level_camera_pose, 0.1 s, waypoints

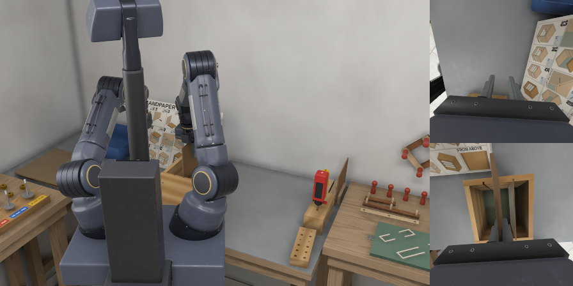R -86 805 1574, 7 99 13, 90 0 -43, 4. L -312 843 1752, 0 100 -1, 42 1 91, 30. Base. Camera 1019, 0 43 90, 100 0 0
R478701643507599513590500457004 L422711688500600499542501591030 B500500500

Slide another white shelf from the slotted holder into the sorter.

R478703643507599513590500457000 B500499500
